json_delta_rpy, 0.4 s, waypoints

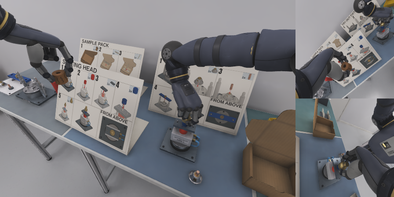R 483 -110 163, 1 -1 -100, -88 -48 0, 23, tips 15 24 124, 24 62 126, 6 62 126, -10 43 56, -22 42 51. L 465 270 331, 0 0 -100, -86 51 0, 25, tips 14 -26 124, 24 -65 125, 6 -66 125, -10 -43 56, -22 -42 51. Base. Camera 135 5 533, 77 5 -64, 6 -100 0

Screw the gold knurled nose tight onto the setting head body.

{"right": {"position": {"x": 0.4, "y": 3.8, "z": -1.2}, "rotation": {"roll": 0.4, "pitch": 0.2, "yaw": -50.8}, "grip": 0.08, "thumb": {"thumb_x": 0.6, "thumb_y": 15.2, "thumb_z": -4.0}, "index": {"index_x": -2.0, "index_y": -8.4, "index_z": -3.2}, "middle": {"middle_x": -0.1, "middle_y": -8.9, "middle_z": -3.6}, "ring": {"ring_x": -0.1, "ring_y": 0.2, "ring_z": -0.1}, "little": {"little_x": 0.7, "little_y": -0.8, "little_z": 0.4}}, "left": {"position": {"x": -0.2, "y": -0.4, "z": 0.4}, "grip": 0.11, "thumb": {"thumb_x": 2.0, "thumb_y": -12.0, "thumb_z": -3.0}, "index": {"index_x": -1.8, "index_y": 6.8, "index_z": -1.9}, "middle": {"middle_x": -0.4, "middle_y": 6.6, "middle_z": -2.4}, "ring": {"ring_x": 0.2, "ring_y": 0.1, "ring_z": -0.2}, "little": {"little_x": 0.4, "little_y": 0.0, "little_z": 0.0}}}
